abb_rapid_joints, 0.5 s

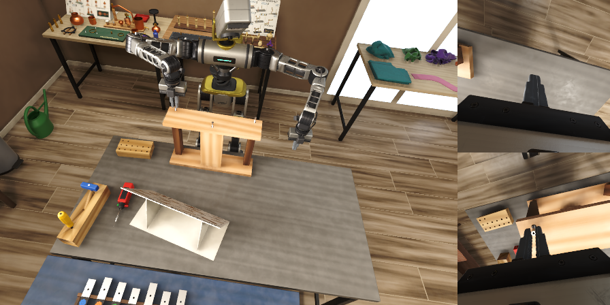R joints 121 42 -102 94 113 -97 53, 448 -196 1111, 0 0 -100, 4 100 0, 9. L joints 96 69 -106 88 92 -80 19, 450 421 911, 0 0 -100, 0 100 0, 0. Torso joints 407. Base. Camera 1349 70 1921, -63 1 -78, -8 99 8
T_ROB_R: MoveAbsJ [120.6,41.7,-102.3,93.8,113.0,-97.0,53.3], vmax, fine, tool0;
T_ROB_R: g_MoveTo 8.5;
T_ROB_L: MoveAbsJ [96.3,69.0,-106.0,88.4,92.4,-79.8,19.0], vmax, fine, tool0;
T_ROB_L: g_MoveTo 0.0;
Set_torso [406.8];
Set_base [0.0,0.0,0.0];

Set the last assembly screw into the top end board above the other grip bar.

T_ROB_R: MoveAbsJ [120.5,41.8,-102.4,94.1,112.8,-96.8,53.4], vmax, fine, tool0;
T_ROB_R: g_MoveTo 21.5;
